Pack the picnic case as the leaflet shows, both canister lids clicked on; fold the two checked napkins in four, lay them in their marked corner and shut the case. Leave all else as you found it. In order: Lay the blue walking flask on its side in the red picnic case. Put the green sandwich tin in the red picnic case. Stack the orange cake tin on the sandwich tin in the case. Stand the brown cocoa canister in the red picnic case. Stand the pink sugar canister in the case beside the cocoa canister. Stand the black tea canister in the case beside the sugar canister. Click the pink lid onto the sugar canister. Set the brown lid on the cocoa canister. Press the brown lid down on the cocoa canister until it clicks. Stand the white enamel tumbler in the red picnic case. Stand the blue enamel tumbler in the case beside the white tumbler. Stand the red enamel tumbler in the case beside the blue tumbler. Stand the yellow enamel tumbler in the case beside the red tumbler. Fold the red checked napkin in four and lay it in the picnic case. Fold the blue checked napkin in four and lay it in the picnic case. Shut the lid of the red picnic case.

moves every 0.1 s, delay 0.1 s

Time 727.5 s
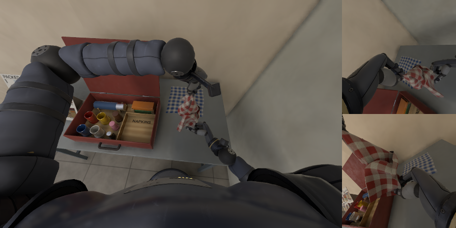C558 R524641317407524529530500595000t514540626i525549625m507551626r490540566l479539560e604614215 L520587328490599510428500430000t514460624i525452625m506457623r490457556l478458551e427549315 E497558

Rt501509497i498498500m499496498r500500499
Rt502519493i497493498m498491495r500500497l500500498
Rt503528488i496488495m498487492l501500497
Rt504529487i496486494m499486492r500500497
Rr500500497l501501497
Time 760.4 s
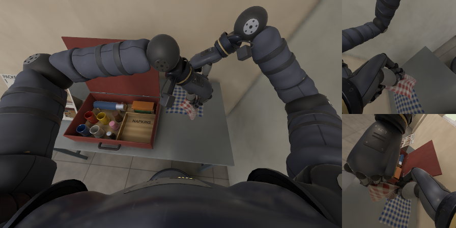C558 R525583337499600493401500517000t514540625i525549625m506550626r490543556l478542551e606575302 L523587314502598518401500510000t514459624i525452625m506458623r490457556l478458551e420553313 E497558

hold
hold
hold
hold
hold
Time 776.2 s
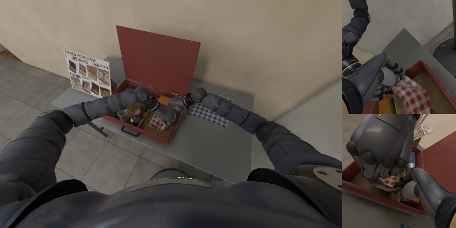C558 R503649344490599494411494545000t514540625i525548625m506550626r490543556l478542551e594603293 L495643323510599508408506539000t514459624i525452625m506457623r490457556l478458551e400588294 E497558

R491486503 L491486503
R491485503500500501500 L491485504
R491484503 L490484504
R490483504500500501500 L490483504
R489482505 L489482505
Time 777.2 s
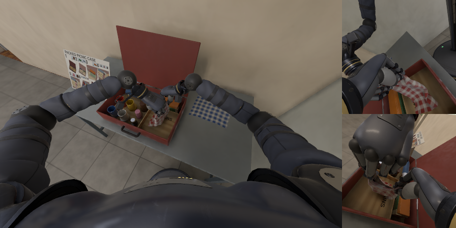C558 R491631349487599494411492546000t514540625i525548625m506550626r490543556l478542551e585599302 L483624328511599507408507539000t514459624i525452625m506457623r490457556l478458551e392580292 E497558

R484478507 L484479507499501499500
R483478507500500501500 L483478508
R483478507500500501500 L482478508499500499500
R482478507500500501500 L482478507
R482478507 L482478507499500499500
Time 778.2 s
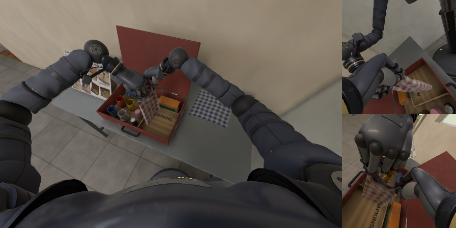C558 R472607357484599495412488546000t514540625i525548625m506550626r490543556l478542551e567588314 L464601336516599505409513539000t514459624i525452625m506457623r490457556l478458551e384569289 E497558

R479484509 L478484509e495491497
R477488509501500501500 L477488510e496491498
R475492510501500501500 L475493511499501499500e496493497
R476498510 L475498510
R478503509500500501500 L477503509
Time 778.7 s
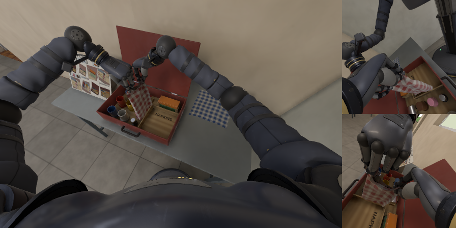C558 R460601362482598495412486546000t514540625i525548625m506550626r490543556l478542551e554583317 L451594341518598503409515540000t514459624i525452625m506457623r490457556l478458551e382566287 E497558

R485510507 L484510507499500499500
R492516504501501502500 L492516504
R498520501 L498520501
R501521499 L501521500500500500500
R502520499500500501500 L502519500
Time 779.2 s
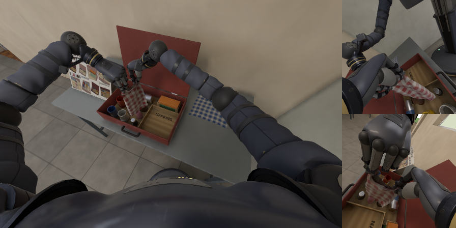C558 R454608364480598496413484546000t514540625i525548625m506550626r490543556l478542551e550586316 L445602344519598502410517539000t514459624i525452625m506457623r490457556l478458551e382569286 E497558

R501517499e504507497 L501517500
R501515499500500501500 L500515500500500499500
R501512500 L500513499
R501508500 L500507499
hold
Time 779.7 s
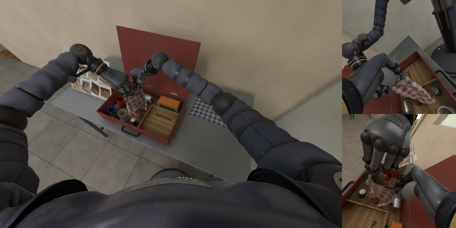C558 R454617364479598496413483546000t514540625i525548625m506550626r490543556l478542551e552589314 L445610344520598502410518540000t514459624i525452625m506457623r490457556l478458551e383572285 E497558

hold
hold
hold
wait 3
R503499498 L503499499
R505499497 L506499497
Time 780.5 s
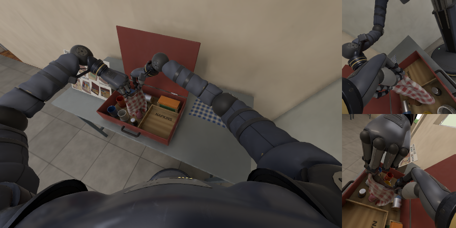C558 R455617364479598496413483546000t514540625i525548625m506550626r490543556l478542551e552590314 L446610344520598502410518539000t514459624i525452625m506457623r490457556l478458551e383572285 E497558

R507499497 L509499496
R509499497500500499500 L510499496499500500500
R510499496 L510499496
R510499496 L511499495500500500500
R511499495 L512500495
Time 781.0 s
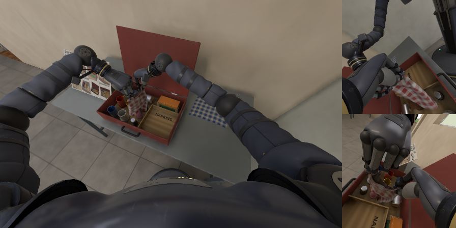C558 R459616362480598496413484546000t514540625i525548625m506550626r490543556l478542551e557591313 L451610341520598501410518539000t514459624i525452625m506457623r490457556l478458551e383573286 E497558

R512500494500500499500 L512500495501500501500e500497501
R513501494 L513501494
R513502494 L514501494
R513503495499500499500 L514503494500500501500
R513504495 L514504494
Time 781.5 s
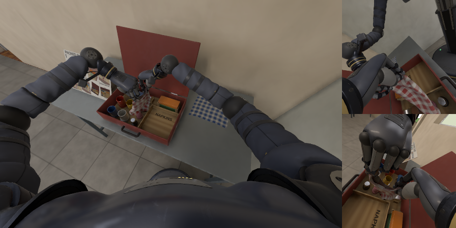C558 R466617359481598495413485546000t514540625i525548625m506550626r490543556l478542551e563593312 L458611339518598503409516539000t514459624i525452625m506457623r490457556l478458551e384573287 E497558

R512504495 L513505494
R512505494500499499500 L513505494500500501500
R512504495 L513504494
R511505495 L512505495
R511505496 L511505495501500500500
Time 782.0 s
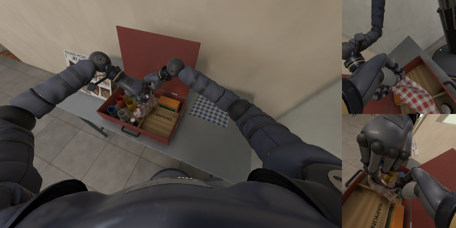C558 R472620357482598495412486546000t514540625i525548625m506550626r490543556l478542551e568594311 L464613336517599503409515540000t514459624i525452625m506457623r490457556l478458551e385574288 E497558

R510505496500500499500 L510505495501500501500
R509504496 L509504496
R507504496 L509504497
R506504497499500499500 L507504497
R505503498 L506504497
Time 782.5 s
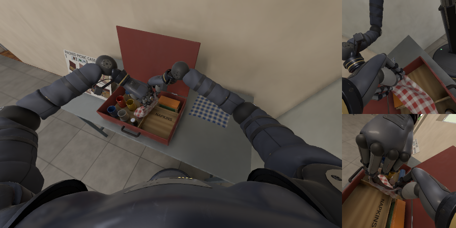C558 R477622355484598495412488546000t514540625i525548625m506550626r490543556l478542551e574596308 L469616334516599503409513540000t514459624i525452625m506457623r490457556l478458551e387576289 E497558

R503502499
hold
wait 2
L500499500500500501500
R502500499 L502500499
R505500497 L506501497
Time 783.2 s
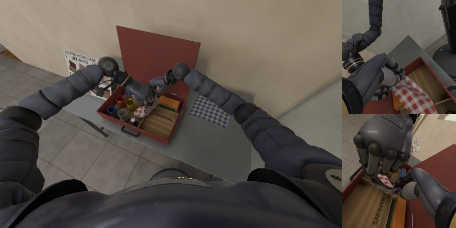C558 R478623354484599494412488546000t514540625i525548625m506550626r490543556l478542551e575596308 L470616333515599504409513540000t514459624i525452625m506457623r490457556l478458551e388577289 E497558

R508501496500500499500 L509502496
R509502496 L510502496
R510503496500500499500 L511503495e502499503
R511503495500500499500 L512504495
R513504495 L512504495501500500500
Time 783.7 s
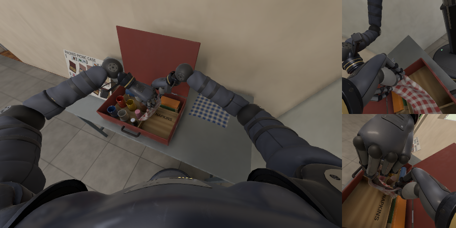C558 R482624352485599495412489546000t514540625i525548625m506550626r490543556l478542551e579597306 L475617331515599503409512539000t514459624i525452625m506457623r490457556l478458551e389577291 E497558

R514505494500500499500 L513505494501500501500
R514507494 L514507493
R513508494499500499500 L515508493501500501500
R513509494 L514509494
R513510494500499499500 L514510494501500501500
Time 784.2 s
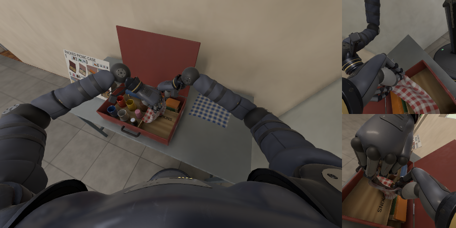C558 R489627350487599494412491546000t514540625i525548625m506550626r490543556l478542551e584598303 L482620328514599505409511540000t514459624i525452625m506457623r490457556l478458551e392578292 E497558

R513511495e512500494 L513512494
R511512495500500499500 L512512495501499501500
R511513495 L511512495
R510513495499500499500 L510512495501500501500
R509512497 L509513495
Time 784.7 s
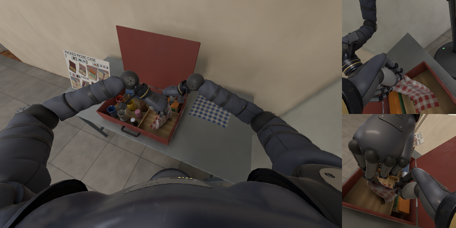C558 R496634347488599494411492545000t514540625i525548625m506550626r490543556l478542551e591599298 L489627325512599506408508539000t514459624i525452625m506457623r490457556l478458551e396582294 E497558

R507511497500500499500 L509512496
R507511497 L508511497501500501500
R506510497500500499500 L506510497
R505509498 L506509497
R504508498500500499500 L505508498
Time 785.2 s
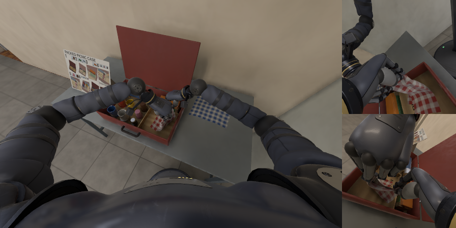C558 R500639345490599493411494545000t514540625i525548625m506550626r490543556l478542551e594601296 L493633324510599508408506539000t514459624i525452625m506457623r490457556l478458551e399585295 E497558

R503506498 L503505499
L501502499
hold
hold
L500500500
R499498501 L499498501
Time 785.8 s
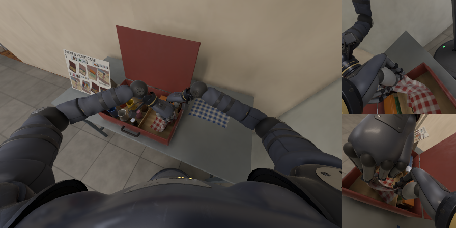C558 R501641345491599494411495545000t514540625i525548625m506550626r490543556l478542551e594601295 L494635323510599508408506539000t514459624i525452625m506457623r490457556l478458551e400586295 E497558

R498496502 L497496502
R496494502499500501500 L495493503
R494493502 L494492503e496492501
R494492503500500501500 L494491503
R494492503500500501500 L493491503
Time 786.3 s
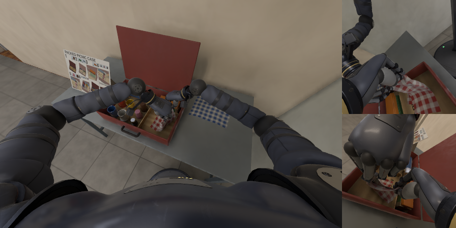C558 R499639346489599493411494545000t514540625i525548625m506550626r490543556l478542551e592601297 L492632325510599508408506539000t514459624i525452625m506457623r490457556l478458551e398583295 E497558

R493491503 L493490503
R492490504500500501500 L492489504
R492489505 L491489505
R492489505499501501500 L491488505499500500500
R491488505 L490488505
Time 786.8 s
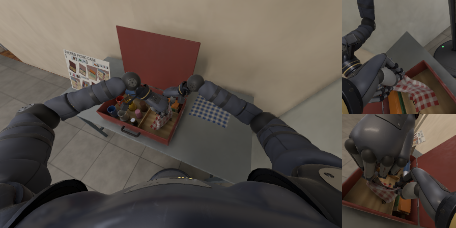C558 R495633348488599492411493546000t514540625i525548625m506550626r490543556l478542551e589599300 L488626327510599507408507539000t514459624i525452625m506457623r490457556l478458551e395581294 E497558

R490487505500500501500 L489487506499500499500
R489487505 L489487506499500499500
R489488505500500501500 L489487506
R489488506 L488487507499500500500
R489488506499500501500 L487487507498500499500
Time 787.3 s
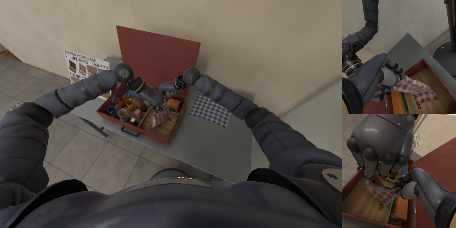C558 R489627351486599492412491546000t514540625i525548625m506550626r490543556l478542551e584597304 L482619330511599506408508539000t514459624i525452625m506457623r490457556l478458551e392578293 E497558

R488487507499500502500 L488487507
R488488507 L487487507499500500500
R487489506 L487488507499500500500
R487490507500500501500 L487489508499500499500
R487491507 L486490508498500499500
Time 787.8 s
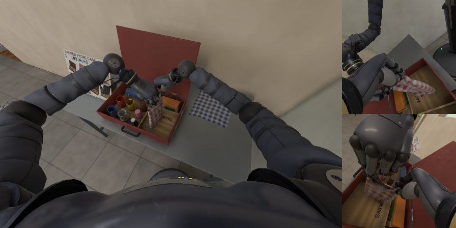C558 R483621354484598491412490546000t514540625i525548625m506550626r490543556l478542551e579595308 L475613333513599504408510539000t514459624i525452625m506458623r490457556l478458551e390575292 E497558

R487492507500501501500 L486491508
R487493507500501501500 L486493507
R487495507500500501500 L486494507499501499500e496493499
R487496506500500501500 L487495506
R487497506500500501500 L487496507
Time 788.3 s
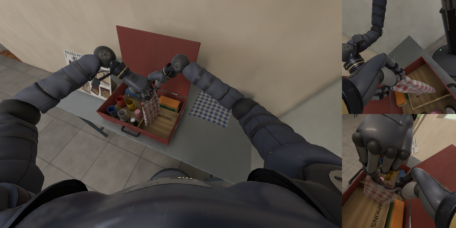C558 R475617358482598490412489546000t514540625i525548625m506550626r490543556l478542551e570592311 L467609338514599501409513539000t514459624i525452625m506458623r490457556l478458551e388572291 E497558

R488498506500500501500 L487497507499500500500
R489498505500500501500 L488498506
R490499505500501501500 L489499505
R490499505500500502500 L490499505499500499500
R491499504 L491499504
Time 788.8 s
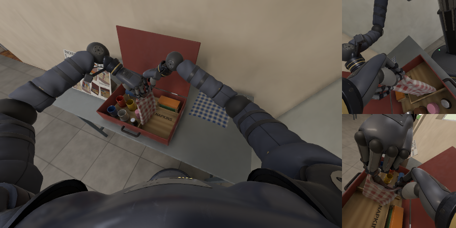C558 R469616361481598490412487547000t514540625i525548625m506550626r490543556l478542551e565591313 L461608341515599501409513539000t514459624i525452625m506458623r490457556l478458551e387571291 E497558

R492500504500500501500 L492499504
R494500502 L494499503
R498500501
hold
hold
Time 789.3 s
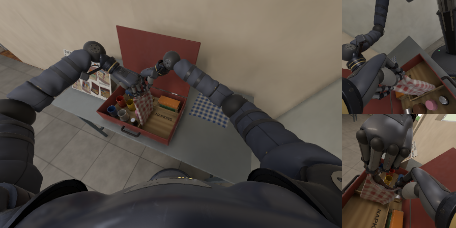C558 R466616362479597490412486546000t514540625i525548625m506550626r490543556l478542551e561591313 L458607342516599500409514539000t514459624i525452625m506458623r490457556l478458551e387571290 E497558

hold
L500500500
hold
hold
hold
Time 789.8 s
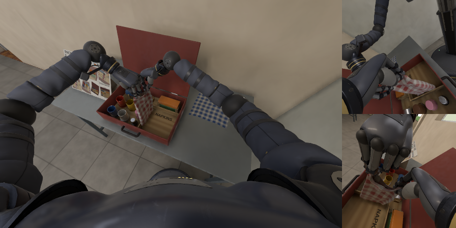C558 R466616362479597490412486546000t514540625i525548625m506550626r490543556l478542551e561591313 L458608342516599500409514539000t514459624i525452625m506458623r490457556l478458551e387571290 E497558

hold
hold
hold
hold
R500503500 L500503500
R501506500 L501506500
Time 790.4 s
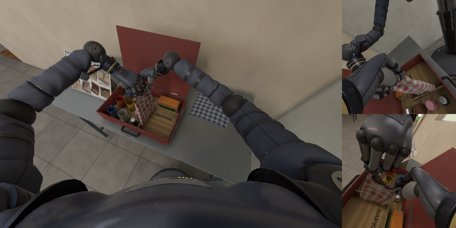C558 R466616362479597490412486546000t514540625i525548625m506550626r490543556l478542551e561591313 L458608342516599500409514539000t514459624i525452625m506458623r490457556l478458551e387571290 E497558

R502508499500500499500 L502508499
R503509498 L503509499
R504509497500500499500 L504509498
R505508497 L506508496
R508507496500500499500 L508507495
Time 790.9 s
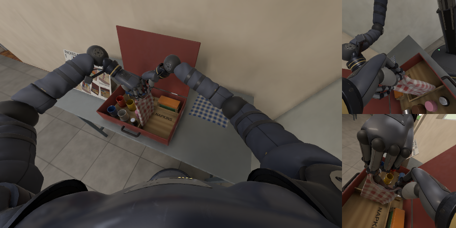C558 R468621362481598490412487546000t514540625i525548625m506550626r490543556l478542551e563593312 L459612342515599500409514539000t514459624i525452625m506458623r490457556l478458551e388574290 E497558

R510507495 L509507495
R510506494501500499500 L511506494
R511505494 L512505493
R512504493500500499500 L512505493501500500500
R513504493e514500497 L512504494501500501500
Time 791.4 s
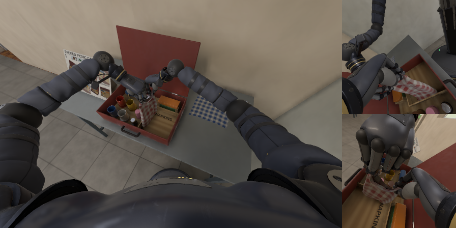C558 R473624359482598491412488546000t514540625i525548625m506550626r490543556l478542551e569596310 L465616339515599500409514539000t514459624i525452625m506458623r490457556l478458551e389576290 E497558

R513505493500500499500 L513504493501500501500
R513505493 L514505493
R513507493500499499500 L514507492501500500500
R513507494 L513508493e501501501
R512508493500500499500 L512509492501500501500
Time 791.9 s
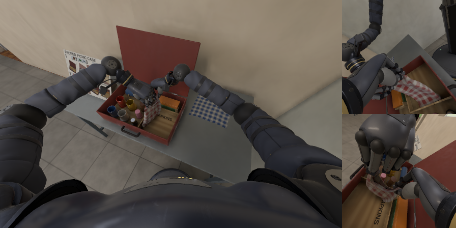C558 R480628355484598491412490546000t514540625i525548625m506550626r490543556l478542551e576597307 L472619335514599502409512539000t514459624i525452625m506458623r490457556l478458551e390577291 E497558

R512509493 L512509493
R511509493500500499500 L512510493
R511510494 L511511493501500500500
R510510494501500499500 L511512494
R510512494 L510512494501500501500
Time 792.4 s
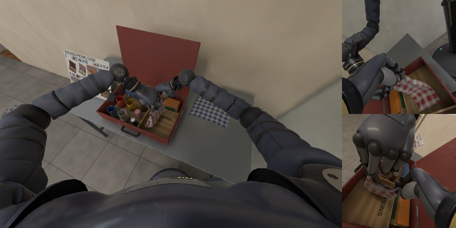C558 R486632352485599491412491546000t514540625i525548625m506550626r490543556l478542551e582599303 L478624331513599504409511539000t514459624i525452625m506458623r490457556l478458551e392580292 E497558

R510511494500500499500 L510513494
R510511495 L510513494
R509511495500500499500 L510512494501500500500
R509511495 L509511494
R509511495 L509512494501500501500
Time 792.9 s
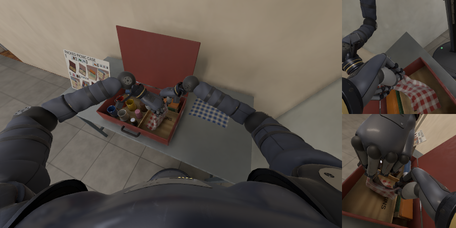C558 R491638349487599492412492546000t514540625i525548625m506550626r490543556l478542551e586601299 L484631328512599505409509539000t514459624i525452625m506458623r490457556l478458551e394583292 E497558

R508510495500499499500 L509512495
R508509496 L508511495501500501500
R508509497501500499500 L508510495
R507509496 L508509495501500500500
R506508496500500499500 L507509496
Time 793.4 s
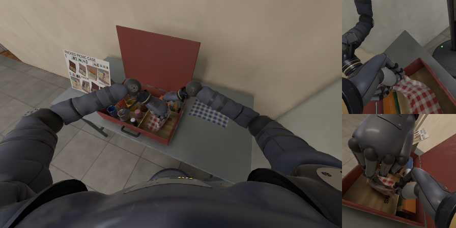C558 R496644347488599493411493545000t514540625i525548625m506550626r490543556l478542551e590603296 L488637326511599506408507540000t514459624i525452625m506458623r490457556l478458551e397586292 E497558

R507508496500500499500 L506509496
R507508497500500499500 L506509497501499501500
R506507497500500499500 L506508497
R505506497 L506507497
R504506497501500499500 L505506497
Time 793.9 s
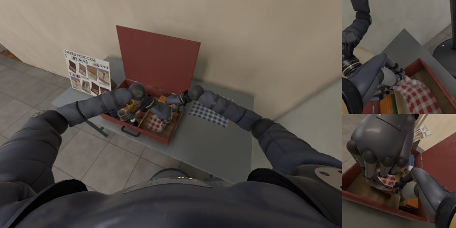C558 R499648345490599493411494545000t514540625i525548625m506550626r490543556l478542551e592604294 L492642324510599508408506539000t514459624i525452625m506458623r490457556l478458551e399589293 E497558

R504505498 L504505497
R502503499 L502503498
hold
L500500500
hold
hold
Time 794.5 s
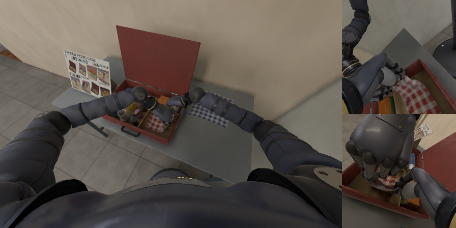C558 R501650344491599493411495545000t514540625i525548625m506550626r490543556l478542551e593604293 L493644323510599508408506539000t514459624i525452625m506458623r490457556l478458551e400589293 E497558

R499501501500500499500 L497501501
R497502502 L494502502
R494502502500500499500 L492503504
R492503503 L491503504e496496499
R492504503500500499500 L490504504
R492504503 L489504504
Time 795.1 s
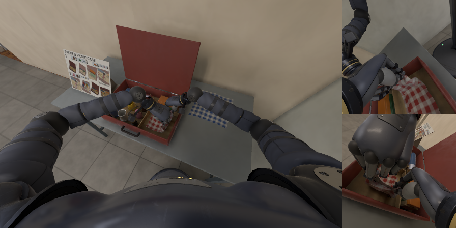C558 R499651345492599493411496545000t514540625i525548625m506550626r490543556l478542551e590604294 L490645324510599508408506539000t514459624i525452625m506458623r490457556l478458551e398589292 E497558

R491504503501500499500 L489505504
R491505504501500498500 L488506505
R491506504 L488508505
R490507503500500499500 L488509504
R490508503500500499500 L488509504501500501500
